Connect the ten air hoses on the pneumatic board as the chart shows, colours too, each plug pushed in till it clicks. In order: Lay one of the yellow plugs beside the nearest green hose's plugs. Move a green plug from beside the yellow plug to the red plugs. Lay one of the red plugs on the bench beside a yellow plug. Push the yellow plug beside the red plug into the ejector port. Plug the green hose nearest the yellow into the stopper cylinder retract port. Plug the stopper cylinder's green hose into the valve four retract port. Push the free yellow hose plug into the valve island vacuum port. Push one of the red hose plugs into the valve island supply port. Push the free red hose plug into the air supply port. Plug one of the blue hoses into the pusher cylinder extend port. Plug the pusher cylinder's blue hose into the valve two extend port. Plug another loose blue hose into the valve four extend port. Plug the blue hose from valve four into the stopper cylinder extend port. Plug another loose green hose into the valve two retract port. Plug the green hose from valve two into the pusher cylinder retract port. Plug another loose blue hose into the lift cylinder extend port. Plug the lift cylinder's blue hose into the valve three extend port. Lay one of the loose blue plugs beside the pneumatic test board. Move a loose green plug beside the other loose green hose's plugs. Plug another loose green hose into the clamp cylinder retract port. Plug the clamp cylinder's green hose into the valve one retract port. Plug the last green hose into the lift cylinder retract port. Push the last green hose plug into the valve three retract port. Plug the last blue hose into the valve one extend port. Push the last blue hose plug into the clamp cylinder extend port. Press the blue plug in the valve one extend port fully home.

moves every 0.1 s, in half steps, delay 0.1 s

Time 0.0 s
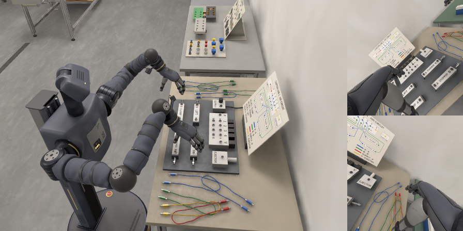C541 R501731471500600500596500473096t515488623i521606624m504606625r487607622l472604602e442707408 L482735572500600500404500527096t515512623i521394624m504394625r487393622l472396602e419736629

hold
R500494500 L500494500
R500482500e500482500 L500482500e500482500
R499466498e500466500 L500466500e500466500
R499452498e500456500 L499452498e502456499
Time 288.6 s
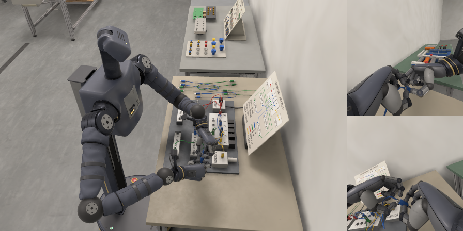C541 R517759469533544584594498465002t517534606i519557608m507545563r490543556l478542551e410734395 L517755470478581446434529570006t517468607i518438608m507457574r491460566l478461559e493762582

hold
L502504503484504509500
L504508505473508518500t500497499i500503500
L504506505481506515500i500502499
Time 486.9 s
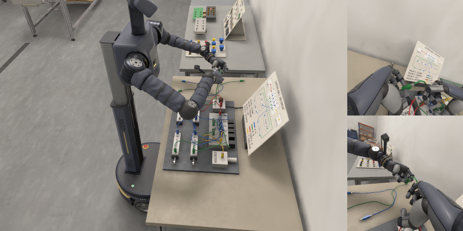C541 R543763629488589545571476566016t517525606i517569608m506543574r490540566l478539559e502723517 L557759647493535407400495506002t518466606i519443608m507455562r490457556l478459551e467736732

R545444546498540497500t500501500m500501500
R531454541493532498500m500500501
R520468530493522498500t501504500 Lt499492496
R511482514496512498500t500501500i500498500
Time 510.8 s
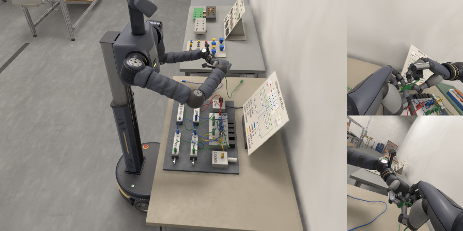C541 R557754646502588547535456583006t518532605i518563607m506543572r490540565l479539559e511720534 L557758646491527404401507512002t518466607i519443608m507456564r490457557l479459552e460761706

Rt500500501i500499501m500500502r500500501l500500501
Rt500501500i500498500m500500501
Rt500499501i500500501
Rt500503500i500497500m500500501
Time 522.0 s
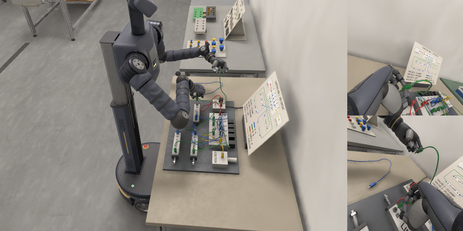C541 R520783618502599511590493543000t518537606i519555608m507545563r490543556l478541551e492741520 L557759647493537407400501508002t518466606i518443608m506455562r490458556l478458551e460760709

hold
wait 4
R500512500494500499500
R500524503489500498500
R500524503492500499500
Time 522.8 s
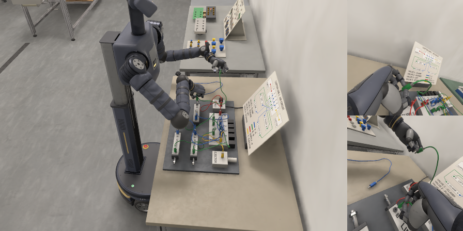C541 R520784618502599510590494543000t518537606i519555608m507545563r490543556l478541551e492741521 L557759647493537407400501508002t518466606i518443608m506455562r490458556l478458551e460760709

R500516500e502500506
R499512498
R499510498
R500510500
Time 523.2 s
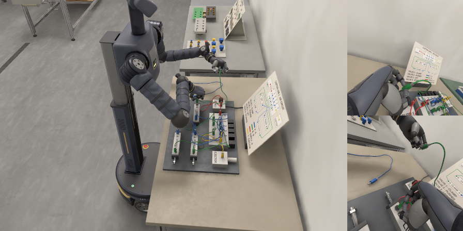C541 R520788618503600506590495543000t518537606i519555608m507545563r490543556l478541551e492742523 L557759647493537407400501508002t518466606i518443608m506455562r490458556l478458551e460760709

R500510500
R499514498 Lt499493496i502509495r500499500
R499516498
hold
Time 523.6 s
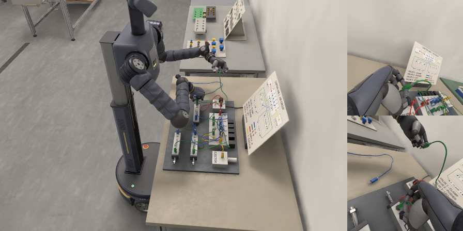C541 R520790618503600506590495543000t518537605i519555607m507545563r490543556l478541551e492743523 L557759647493537407400501508002t518466606i518443608m506455562r490457556l478458551e460760709

hold
hold
hold
R499514496
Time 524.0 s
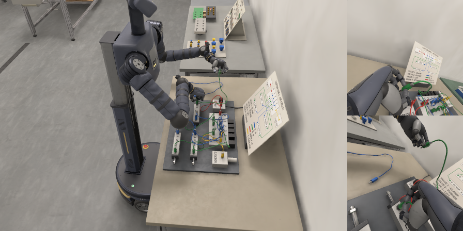C541 R520791618503600507590495543000t518537605i519555607m507545563r490543556l478541551e491743523 L557759647493537407400501508002t517466606i519443608m506455562r490457556l478458551e460760709

R499520496
R496526495
R496528495
R497530492
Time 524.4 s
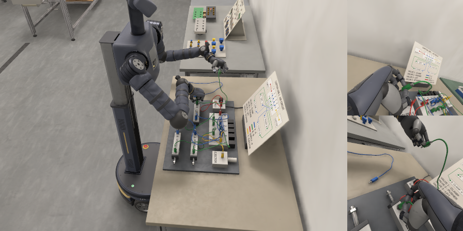C541 R519791618503600507590494543000t518537604i519556606m507545563r490543556l478541551e491743523 L557759647493537407400501508002t517466606i519443608m506455562r490457556l478458551e460760709

R495528494
R495528494
R495530494
hold
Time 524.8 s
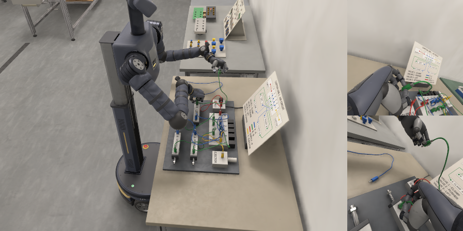C541 R519792618504600507590493543000t518537603i519556606m507545563r490543556l478541551e490744523 L557759647493537407400501508002t517466606i519443608m506455562r490457556l478458551e460760709

R498528494
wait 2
R499528496
R498526497
R498518497
R499510498
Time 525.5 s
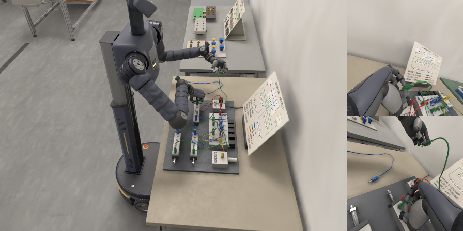C541 R519793618504600507590493543000t518537603i519556605m507545563r490543556l478541551e490744523 L557759646493537407400501508002t517466606i519443608m506455562r490457556l478458551e460760709

R500502497e507496502
R500498497e508494501 Le502496506
R499498498 Lt501493497
R499498498
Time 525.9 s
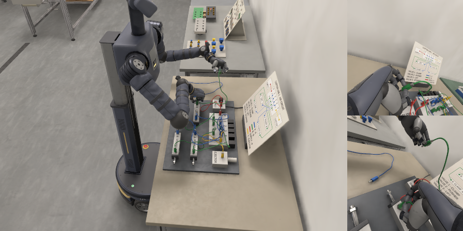C541 R520792618503600506590495543000t518537605i519555607m507545563r490543556l478541551e491743523 L557759647493537407400501508002t517466606i519443608m506455562r490457556l478458551e460760709

hold
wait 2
Rt500505498i501495497m500500501r500500501l500500501
Rt500498500i500503499m500499505r501498503l501499503
Rt499491502i498511500m500498508r500498506l501498507
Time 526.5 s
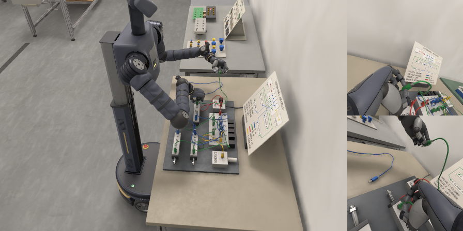C541 R519792618502600506590495543000t518537605i519555608m507545563r490543556l478542551e491743523 L557759647493537407400501508002t518466606i519443608m506455562r490457556l478458551e460759709

Rt499489502i498513500m500499506r500498508l500499504
Rt499489502i498511500l500499502
Rt500495500i500505500m500500504r500500504l500500502
Rt500498499i500501500m499500505
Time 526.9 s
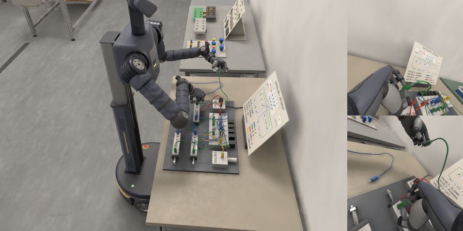C541 R519792618502600506590495543016t517525607i517569607m507543570r490540564l478540557e491743523 L557759647493537407400501508002t518466606i519443608m506455562r490457556l478458551e460759709

Rm499500505
R500498500t499493500i499507500l501500501
R500496500m500501502
R500490500t499493500i499507500
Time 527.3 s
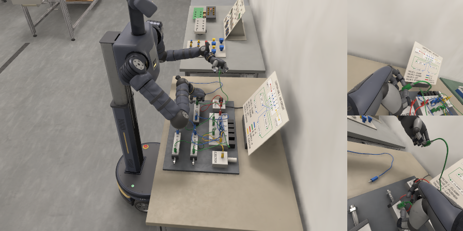C541 R519791618502600506590495543019t517523607i517571607m506543575r490540566l478540558e491743523 L557759647493537407400501508002t518466606i519443608m506455562r490457556l478458551e460759709

R500486500t499491508i499511512l500499501
R500480500t499488514i499510516m500500499
R500476500t500489514m500499498l500500501
R500470500t500494508i500504505
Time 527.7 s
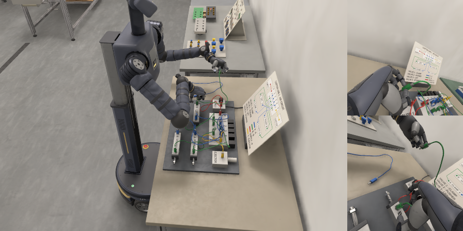C541 R520789618502600506590495543039t516511615i515586619m506544576r490540566l479539559e492742523 L557759647493537407400501508002t518466606i519443608m506455562r490457556l478458551e460759709

R500466500t500498503
R500462500
R500458500e517482502
R498454501e519478505
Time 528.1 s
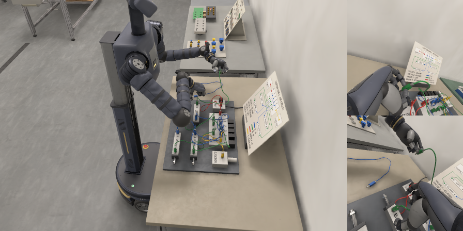C541 R520780618503600506590495543046t515505623i515590624m506543575r490540566l479539560e494740523 L557759647493537407400501508002t518466606i519443608m506455562r490457556l478458551e460759709

R500450500
R516444511504500499500
R545434526514500499500
R569434541520502500500
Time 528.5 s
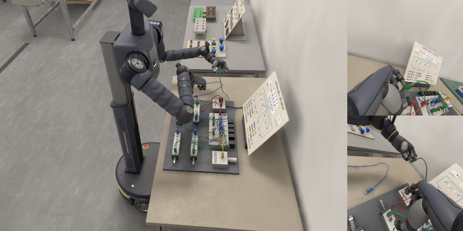C541 R522768620503600509590493543047t515505623i515590624m506543575r490540566l479539560e498736524 L557759647493537407400501508002t518466606i519443608m506455562r490457556l478458551e460759709

R584444547526502501500e523480520
R589454551529500498500t500504496i500492489e520482520
R592456551529500498500t501510488i501488484e517488522
R585460549527498499500t500511485i501490486
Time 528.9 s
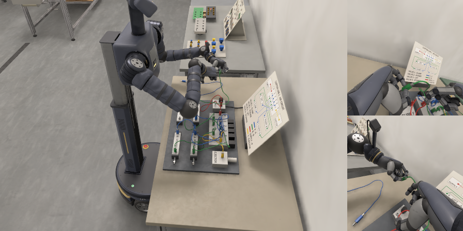C541 R538758629503597525590487541044t516506622i515586622m506543575r490540566l479539560e503731528 L557759647493537407400500508002t518466606i519443608m506455562r490457556l478458551e460759709

R575464543526498498500t500510488i501491494
R561472534520500497500t501510494i501491498
R544480525513500498500t501507498i501494500
R527488515509500498500t501509499i500495500
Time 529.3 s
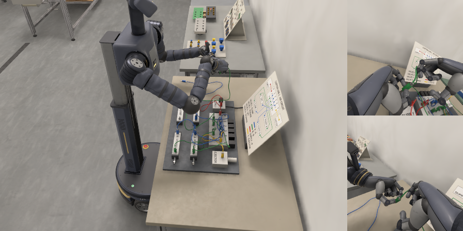C541 R555749640503590543590479538020t517521607i517569608m506543575r490540566l479539560e506730534 L557759647493537407400500508002t518466606i519443608m506455562r490457556l478458551e460759709

R511494504t499498499i500499499m500500499l500500499
Rt500497500i500498500m500501500
Rt501500500
Rt501503500l501500500
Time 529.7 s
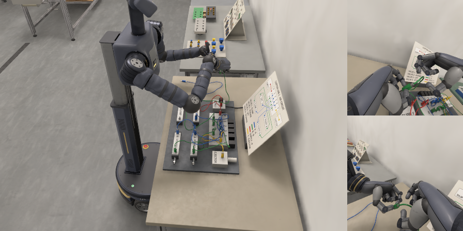C541 R557748642503589545590477538018t517522606i517567608m506543574r490540566l478539559e507729536 L557759647493537407400500508002t518466606i519443608m506455562r490457556l478458551e460759709

Rt500504500
R500500500t500501499i501498499
Rt500503499i501495498m500500498r500500498l500500499
Rt500501500i500499500m501500500r500500501l500500501
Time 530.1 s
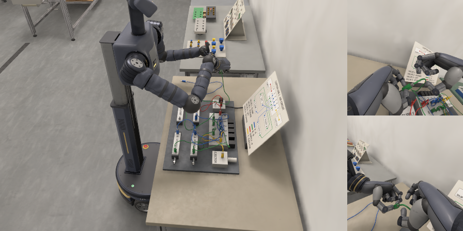C541 R557748642504589545590477538014t517526606i517566608m506544574r490540566l479539559e507729536 L557759647493537407400501508002t518466606i519443608m506455562r490457556l478458551e460759709

Rt500503500i500498500m500500499r500500499l500500499
Rt500501501i499502501m500500501r500500501l500500501
R500502503500496497500
R501504504501490494500
R500508507500482490500i500501500
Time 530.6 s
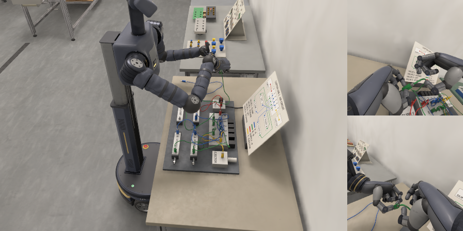C541 R557748642504589545589477539010t517529606i518565608m506544574r490540566l479539559e507729536 L557759647493537407400501508002t518466606i519443608m506455562r490457556l478458551e460759709

R498512511499472486500
R500518513501472484500
R501522514502476486500
R500522513502482489500
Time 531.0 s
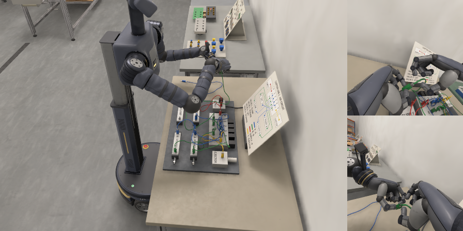C541 R558751644504589546578469553011t517529607i518566608m506544574r490540566l478539560e507728535 L557759647493537407400501508002t518466606i519443608m506455562r490457556l478458551e460759709

R499514508501490494500
R498510504t500501500i500499500
R497504502t500504499i500497499m500500499r500500499l500500499
Rt500501500i500499500m500500501r500501500l501500500
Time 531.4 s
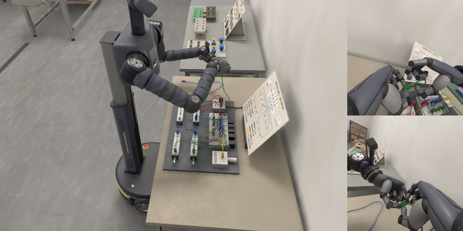C541 R558754646505588546572465560011t517529607i518566608m506544574r490540566l478539560e507728535 L557759647493537407400501508002t518466606i519443608m506455562r490457556l478458551e460759709

Rt500503499i500497499m500500499r500500499l501500499
Rt500501500i500498500m500500501r500500501l501500500
Rt500503500i500496500
Ri500496501l500500501
Rt501500500i500499500r500500499
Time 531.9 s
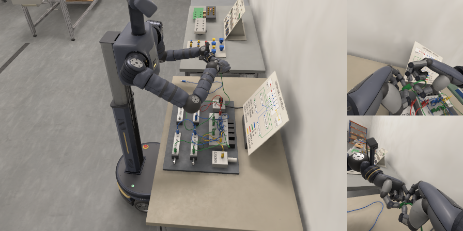C541 R557754646505588547572465560005t517532606i518562607m506543574r490540566l479539559e507729535 L557759647493537407400501508002t518466606i519443608m506455562r490457556l478458551e460759709

Rt501502499i501497499m500500498r500500498l500500499
Rt500499500i500499500m500500501r500500499l500500499
Rt500501499i501497499m500500499
Rt500504498i501495498m500500497r500500497l500500498
Rt500506498i501493497
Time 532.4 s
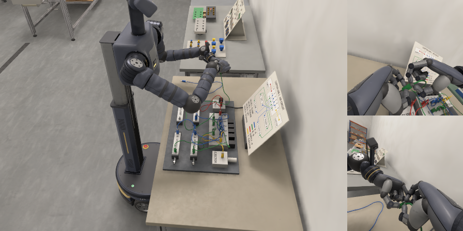C541 R557754646505588547572465560002t518534605i519558607m506543573r490540565l479539559e507729535 L557759647493537407400501508002t518466606i519443608m506455562r490457556l478458551e460759709

R500502500t500506498m500500497r500500497l501500497
R500506503t500499501i499504502m500500502r500500502l500500502e503496500
Rt500500501i500500501m500500503r500500503
R501504502t500503499i500497499m500500501r500501501l500500501
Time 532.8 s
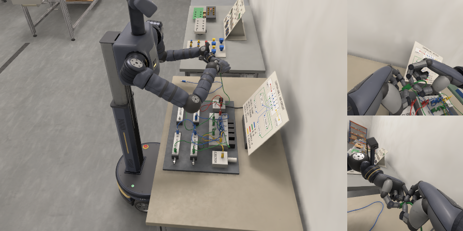C541 R557755647505588547572465560000t518536605i519557607m506543571r490540564l479539558e507728535 L557759647493537407400500508002t518466606i519443608m506455562r490457556l478458551e460759709

Rt500505498i501494498m500500497r500500497l501500497
Rr500500497l501501497
Rm500500497r500500497l501501497
Rm500500497r500500497l500500498
